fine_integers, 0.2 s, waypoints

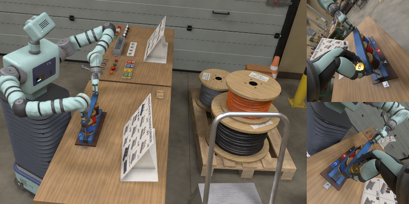R 534 -147 999, 0 -1 -100, -49 87 -1, 23, tips 10 21 104, 20 57 105, 5 56 105. L 420 95 1000, -1 1 -100, -67 74 1, 22, tips 14 -22 104, 20 -56 106, 5 -57 105. Base. Camera 1469 -1170 2085, -37 73 -58, 87 49 6
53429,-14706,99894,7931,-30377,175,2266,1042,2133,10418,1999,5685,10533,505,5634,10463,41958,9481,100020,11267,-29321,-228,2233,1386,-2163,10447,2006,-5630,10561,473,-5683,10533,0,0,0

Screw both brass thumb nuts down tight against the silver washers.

53336,-14748,99851,1716,-31327,27,785,1444,3679,10003,1898,5035,10388,501,5136,10316,42038,9557,99993,4910,-30945,-123,733,1369,-3800,9957,1896,-4820,10362,451,-4774,10228,12,6,1
